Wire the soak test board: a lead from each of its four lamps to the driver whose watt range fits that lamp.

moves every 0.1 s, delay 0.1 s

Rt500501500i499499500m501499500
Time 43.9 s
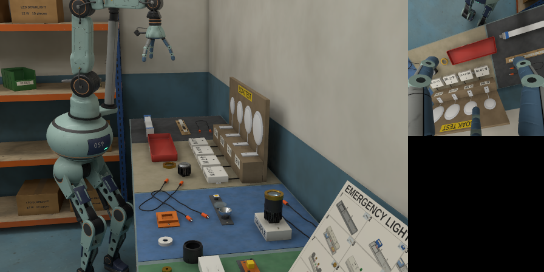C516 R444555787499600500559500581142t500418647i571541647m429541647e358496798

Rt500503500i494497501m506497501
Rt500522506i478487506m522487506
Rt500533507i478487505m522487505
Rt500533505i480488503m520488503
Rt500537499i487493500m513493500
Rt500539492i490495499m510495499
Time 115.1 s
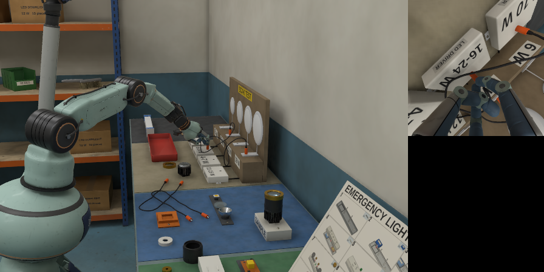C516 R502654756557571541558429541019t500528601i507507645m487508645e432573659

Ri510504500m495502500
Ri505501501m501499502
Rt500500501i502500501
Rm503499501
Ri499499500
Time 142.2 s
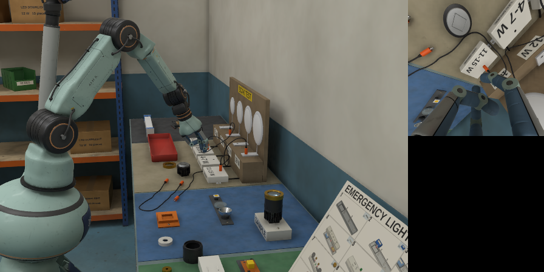C516 R498636677534593513586463535026t500528602i515509646m485509647e434519619

R493500487494488512500
R492500486492485514500
R490501483489481517500
R489501480487478520500
R489501478484476520500
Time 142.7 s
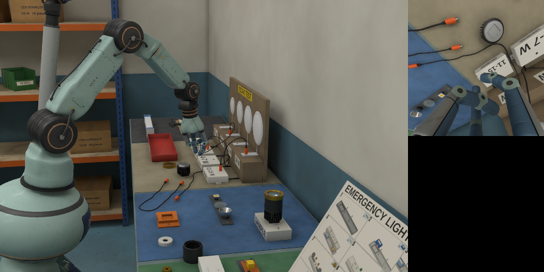C516 R492636667504600503577495564026t500528602i515509646m485509647e439522617

R488502478481476519500
R487503477478476517500
R487505476477475515500
R486508475476475513500
R486512474475476510500
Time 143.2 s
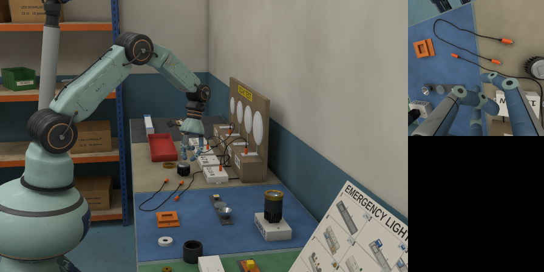C516 R484638653482590461536543583026t500528602i515509646m485509647e444533626

R486520472475476507500
R487528473476478505500
R491532479485486503500
R496531486493494501500
R499519493
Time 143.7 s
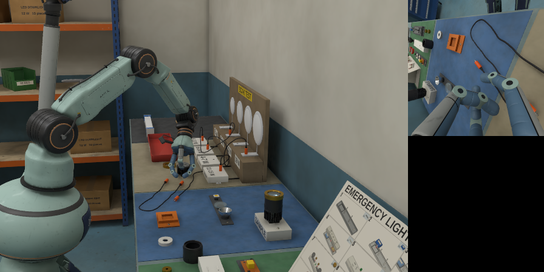C516 R479651640492571430507570571026t500528602i515509646m485509647e446545636

hold
hold
hold
R500505493500502500500
R499510486500503500500
R499515481500505500500
